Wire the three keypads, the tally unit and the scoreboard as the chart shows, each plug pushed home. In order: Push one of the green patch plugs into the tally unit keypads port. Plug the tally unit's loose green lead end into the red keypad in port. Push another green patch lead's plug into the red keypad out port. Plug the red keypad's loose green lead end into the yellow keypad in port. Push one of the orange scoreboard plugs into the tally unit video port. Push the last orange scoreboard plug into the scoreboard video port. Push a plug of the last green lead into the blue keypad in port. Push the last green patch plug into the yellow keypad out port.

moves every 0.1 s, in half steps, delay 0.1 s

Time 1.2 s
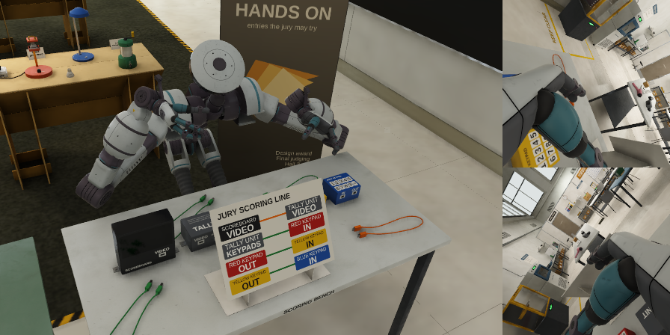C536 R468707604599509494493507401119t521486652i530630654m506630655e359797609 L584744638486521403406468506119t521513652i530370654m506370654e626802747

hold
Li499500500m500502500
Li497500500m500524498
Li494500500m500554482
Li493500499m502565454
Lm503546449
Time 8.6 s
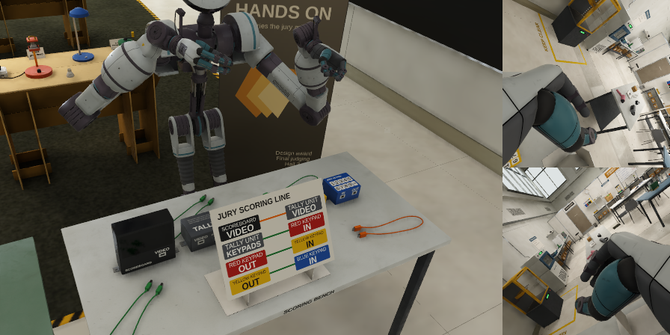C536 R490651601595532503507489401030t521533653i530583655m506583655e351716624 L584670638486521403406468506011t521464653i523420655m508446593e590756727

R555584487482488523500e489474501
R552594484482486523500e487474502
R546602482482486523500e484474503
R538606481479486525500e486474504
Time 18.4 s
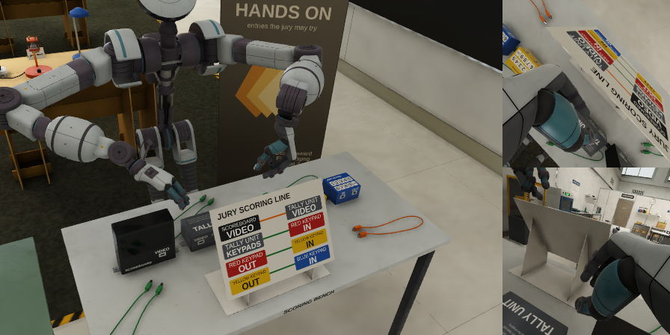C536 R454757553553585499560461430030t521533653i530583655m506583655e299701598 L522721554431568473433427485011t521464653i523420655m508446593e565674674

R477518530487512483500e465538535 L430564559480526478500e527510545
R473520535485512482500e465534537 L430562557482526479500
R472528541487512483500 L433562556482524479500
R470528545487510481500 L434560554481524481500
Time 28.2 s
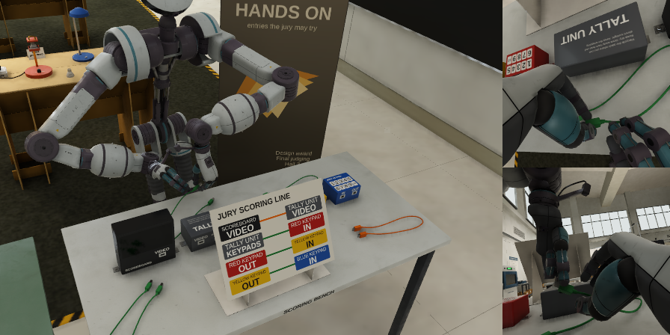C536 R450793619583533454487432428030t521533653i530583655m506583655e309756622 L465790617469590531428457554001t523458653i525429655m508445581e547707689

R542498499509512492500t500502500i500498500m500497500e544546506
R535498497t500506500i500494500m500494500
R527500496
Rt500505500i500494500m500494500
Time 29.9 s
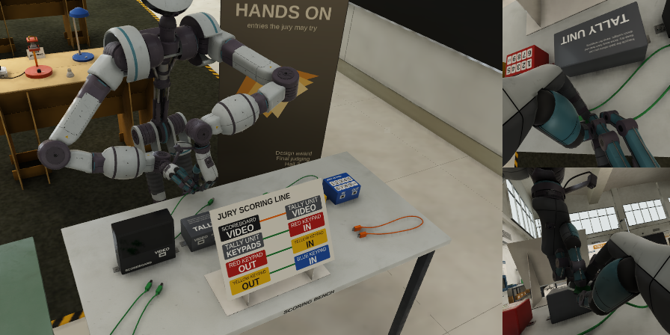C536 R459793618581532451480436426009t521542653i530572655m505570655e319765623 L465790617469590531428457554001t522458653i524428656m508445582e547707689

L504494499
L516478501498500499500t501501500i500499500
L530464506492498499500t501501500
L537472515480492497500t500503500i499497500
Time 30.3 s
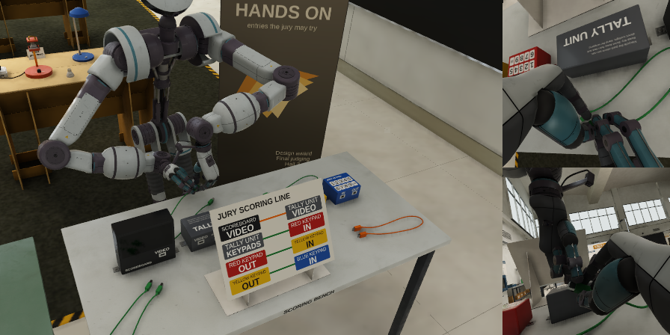C536 R459793618581532451480436426008t521542653i530572655m505570655e319765623 L467788617470591530428458555003t522460653i524427656m508445582e548706689

R498500499 L535494527470490496500t499506500i499492499m500502504e542496558
R492500487 L528516535466488495500m500502505e540512562
R484498472 L524524535463486496500t499502500m500502505e536524563
R482500465 L520530536461486496500m500501504
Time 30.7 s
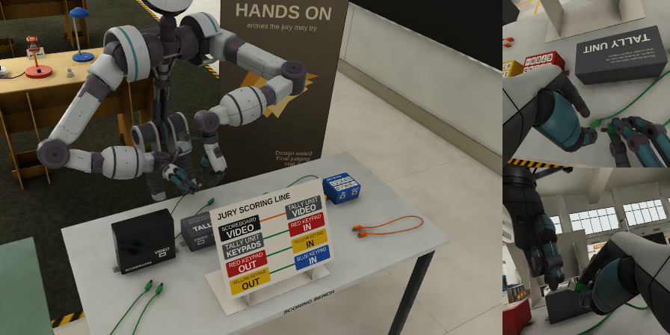C536 R458793617581532451480436426008t521542653i530572655m505570655e318764623 L473787621471595508423471557011t522465653i524420655m508447586e556705700

R483500469 L522530535462486494500m500500503
R491498482 L520532534462488494500m500500503
L522532535463488496500m500499502
L518534534465488497500m500499502e513554555
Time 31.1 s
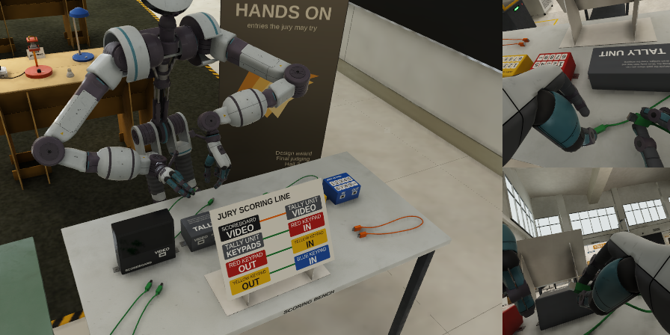C536 R455793612581532451480436425008t521542653i530572655m505570655e315760621 L478793627474595481417489555011t521465653i523419655m509448590e561713712

L518536529470488496500m500499502e506552546
L513540523474490496500m500499502e500552538
L513542519476492496500e499550535
L506544515484494497500m500499501e496544524
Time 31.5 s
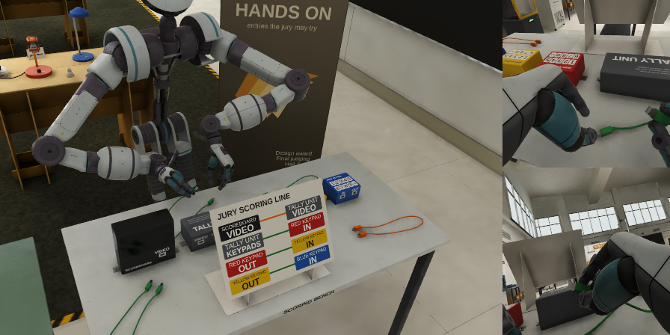C536 R456793612581532451480436426008t521542653i530572655m505570655e315760621 L481800631479589460413501550011t521465653i523419655m509446592e563723722

L503542509490496499500e493534515
L504524501e496518507
L502512501
hold
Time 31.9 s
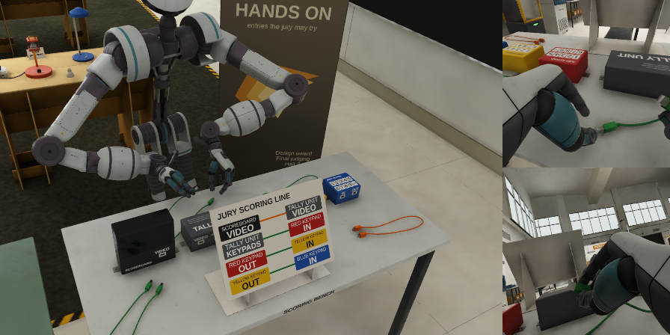C536 R456793612581532451480436426008t521542653i530572655m505570655e315760621 L482806633480586454412505547012t521465653i523419655m509446593e562730726

hold
hold
L492510487
L484520473
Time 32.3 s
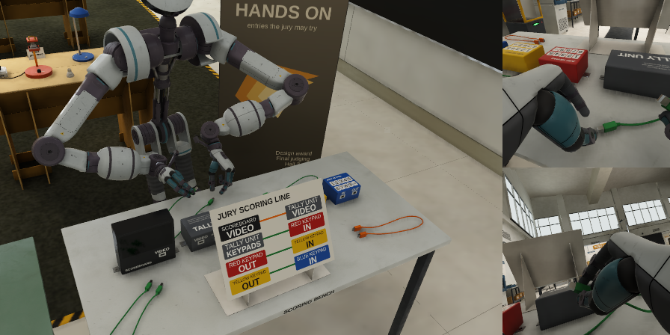C536 R455793612581532451480436426008t521542653i530572655m505570655e315760621 L482806633480586454412505547012t521465653i523419655m509446593e563730726

L480528466
L482528466t500498500i500501500e478516465
L487524475t500494500i500504500
R500500500 L491518484i500504500
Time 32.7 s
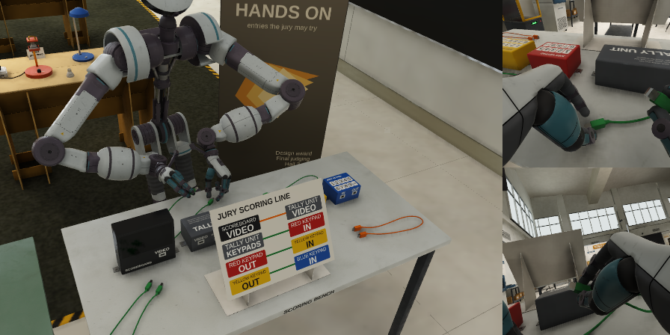C536 R455793612581532451480436426008t521542653i530572655m505570655e315760621 L479811627480587454412505547011t521464653i523419655m509446593e559734720

L496512494t500495500i500505500
Lt499496500i500505500
Lt499496500i500505500
L501506498t499496500i501505500
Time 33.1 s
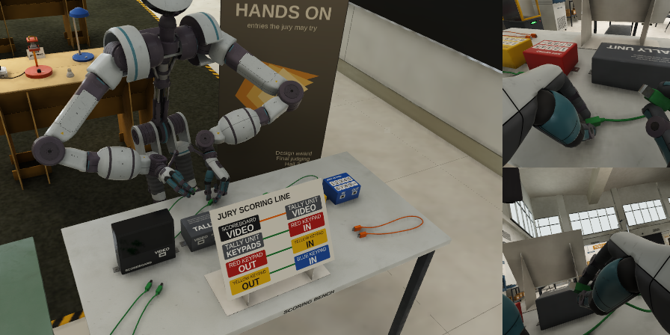C536 R455793612581532451480436426008t521542653i530572655m505570655e315760621 L478813625480586454412505547001t522457653i524425655m509446593e557736718

Lt499498499i500503499
R503498497 L503504499t499494498i501507498m500500497
R507486492499492502500 L503494499t500490496i502510496m500501496
R514472484496482505500 L503478499t500488496i502511496m500501496
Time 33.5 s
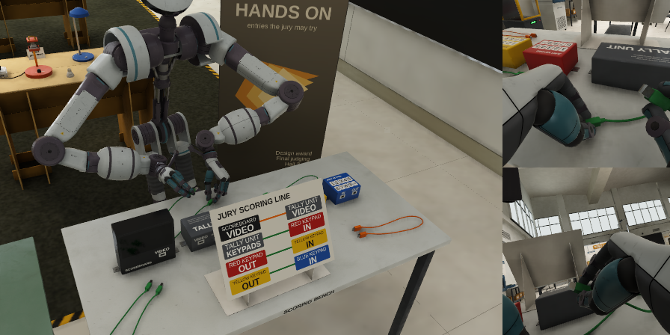C536 R456793612581532451480436426008t521542653i530572655m505570655e315760621 L478813625480587454412505547000t523456653i524427655m509446591e557736718

R519456475494474511500 L506456496499498504500t501490497i502509497m500500496e512474502
R522450472494470513500 L513444494501496509500t501494499i501506499m500500496e518464508
R525442470493466515500 L527440490501492517500t501495499i500505499m500500496e523462525
R525442468491462514500 L536446487502488526500m500500496e527468539
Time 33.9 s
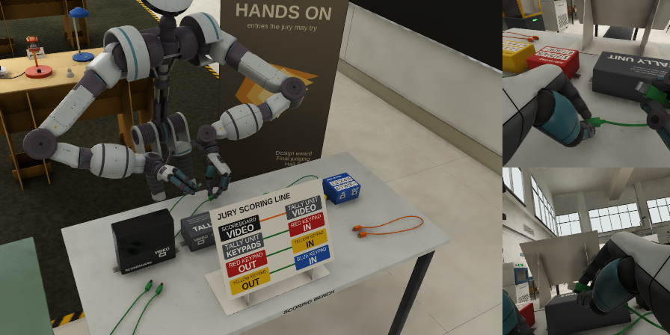C536 R459786608586535462495433426008t521542653i530572655m505570654e311749615 L479806624478586454411502546000t522456653i525427655m509446587e559732719

R528440467491462516500 L546450484502484532500m500500497e528470547
R528442465492464516500 L551456481503484535500m500499497e527472551
R530440466492464516500 L551456479501484536500t501493498i501507498e525472552
R530442466492464516500 L551458481501484536500t501492498i501508498m500499497e523474550
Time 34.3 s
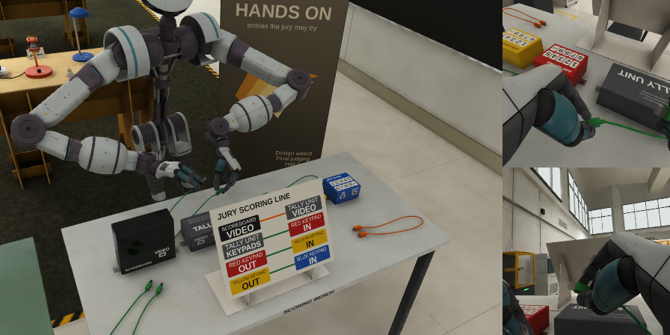C536 R466773602588544484523429433008t521542653i530572655m505570654e306732609 L487794620464580452409481536000t522456653i524427655m509445582e565726728

R530444466492464518500 L550458483503482537500t502490497i502509497e520478547
R530444466492464518500 L551456481503482537500t502489497i502510497m500499498e517478544
R532444466491464520500 L551456479501482536500t502488496i502511496e515478543
R534448467491466520500 L549458480501484536500e515480539
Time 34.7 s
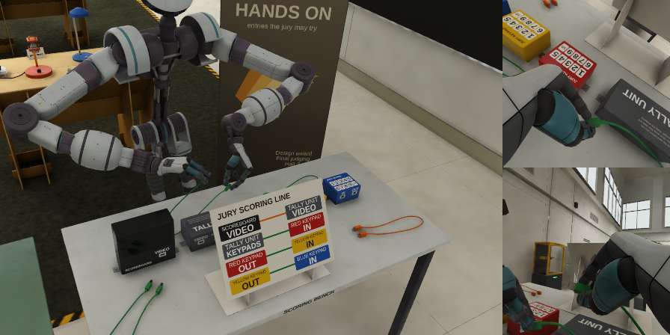C536 R472763597584555502547430447008t521542653i530572655m505570654e305720606 L497785616451570448413457524000t522456653i525428655m509444579e569721737

R534450467491468520500 L549460480503484537500e511482535
R534454469491468520500 L548460482503484537500t502489497e510484533
R528458473492474518500 L541464484501486530500e508486528
R522472480495480515500 L534474488500488525500e506492521
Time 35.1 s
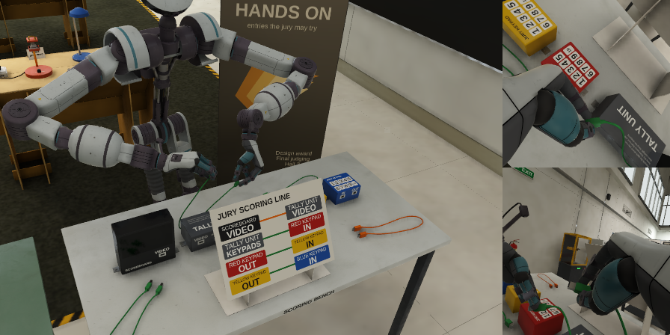C536 R478754591573567516567435464008t521542653i530572655m505570654e308714601 L506776612442557443424436514000t522455653i525427655m509444579e572717744

R518476483496484513500 L527476488499490521500
R523474482493482515500 L532470487501488523500t502492498i500508498m500500499
R529470476491478520500 L539466485503486530500t502493498i500506498
R537466470489474526500 L546460482501484534500t502495499i500505499m500500501
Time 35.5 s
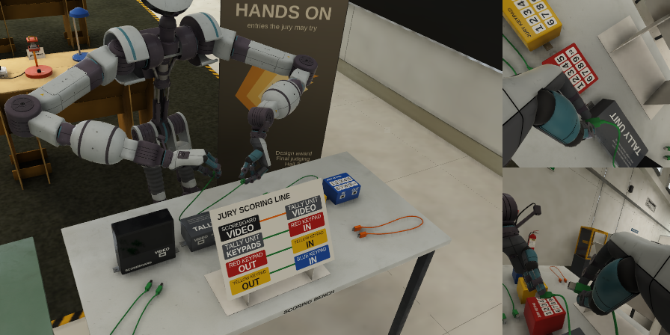C536 R481750588564574520576441474008t521542653i530572655m505570654e315707596 L511772610438549439433426508000t522456653i524427655m509444579e573716747

R540466467491474528500 L549462480501484536500t502494498i501506498
R542472468490476530500 L548462482503484537500t502493498i501508498
R542472468490476530500 L546460482503482537500t501491497i501509497e502496513
R542474470488478530500 L546458482501482536500t501490497i501510497m500500499e501496511
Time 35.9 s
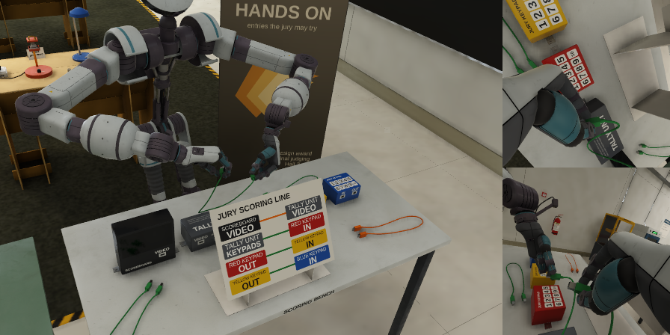C536 R489744581543587525590457495008t521542653i530572655m505570654e328700588 L521762605435533431455411499000t523456653i524427655m509444580e573715751

R539478473491480528500 L544460481501482536500t502489497i502511497
R539488473490482530500 L546462484503484537500
R544494470489480532500 L544460483503484537500i502511496
R547516467487480532500 L544466481501482536500
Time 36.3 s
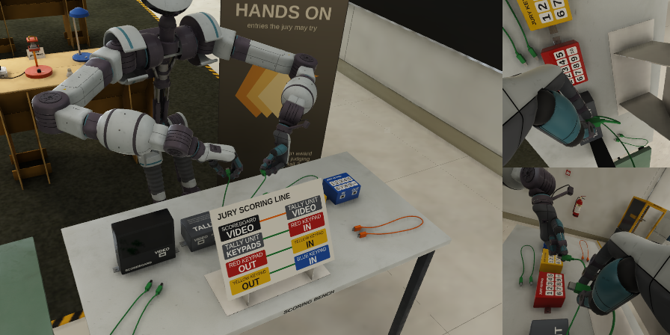C536 R496741575520595523597477510008t521542653i530572655m505570654e346694582 L530753601438518424480402494000t523456653i524427655m509444579e573715752

R548548463487482532500 L542478480501482536500
R541580465491486527500 L539504484501484534500
R533598471494490517500 L535530484501486530500
R521610475495496509500 L527556488499490521500
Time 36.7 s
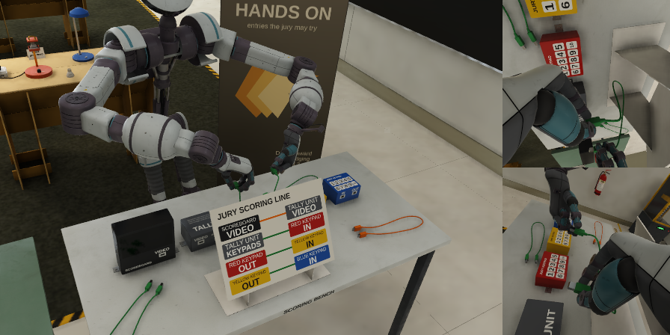C536 R504752568498598518597498523008t521542653i530572655m505570654e369692578 L539750597444505417504400491000t523456653i524428655m509444579e572719752

R513614479e534542501 L515568492499494515500e490538499
R510610482e527544503 L505566497499496508500
R508610484e525550506 L502562501t501492498i501507498
R509606486e525554508 L500556500t500495499i500504499
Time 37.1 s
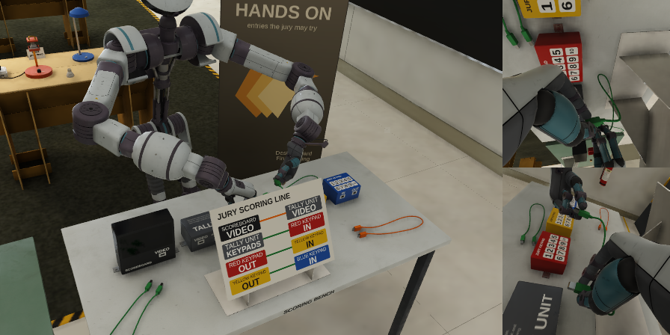C536 R506774564495598517597501524008t521542653i530572655m505570654e377700579 L542763595448500415514401491000t523456653i524428655m509444579e570726752

R509596486e522558509 L503544499m500501501
R508586490e520556509 L500534500m500501502
R505576491 L499518502
R503560492
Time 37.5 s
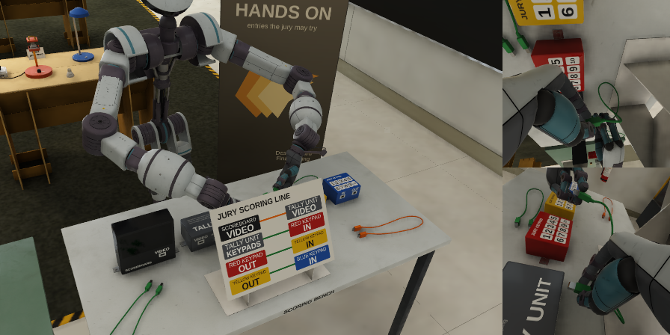C536 R508791561496598517597500524008t521542653i530572655m505570654e383712580 L542771595448500415514401491000t523456653i524427655m509445580e569731752

R503548497
R501538498
L500502500
hold
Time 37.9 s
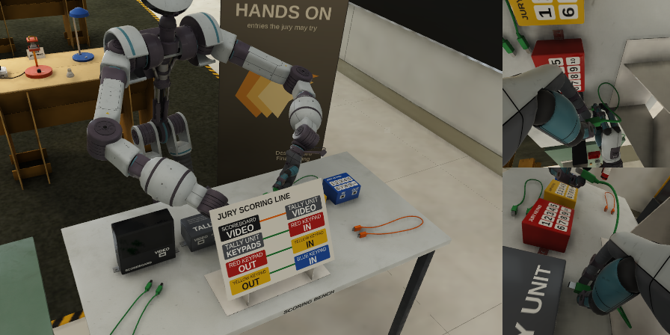C536 R509802560496599516597500524008t521542653i530572655m505570654e386718582 L542771595448500415514401491000t523456653i524427655m509445581e569731752

hold
hold
R499506504500496500500
R498512506502490501500
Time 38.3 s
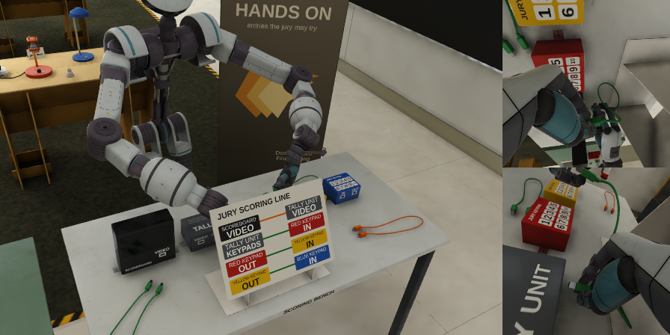C536 R509802560496599516597500524008t521542653i530572655m505570654e386718582 L542771595448500415514401491000t523456653i524427655m509445581e569731752

R498516506504488501500
R498514506504488501500
R496510507501490503500
R495506509
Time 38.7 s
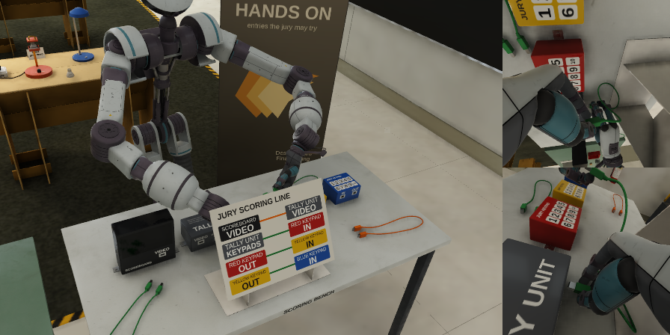C536 R508805561494598518595500531008t521542653i530572655m505570654e388720582 L542771595448500415514401491000t523456653i524427655m509445581e569731752

R495502509
R495500509
R495502509
R496502507
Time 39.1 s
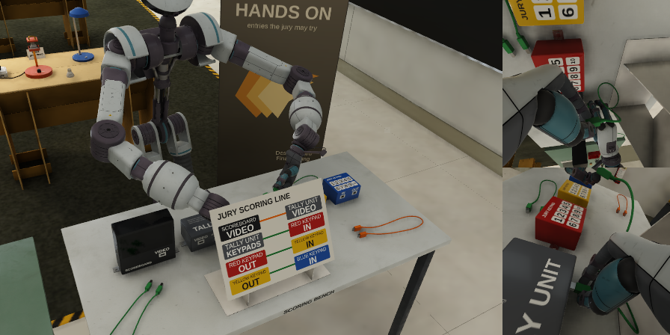C536 R507805563493598517594501533008t521542653i530572655m505570654e388720583 L542771595448500415514401492000t523456653i524427655m509445581e569731752

R496500507
R496500507
R496500507
hold
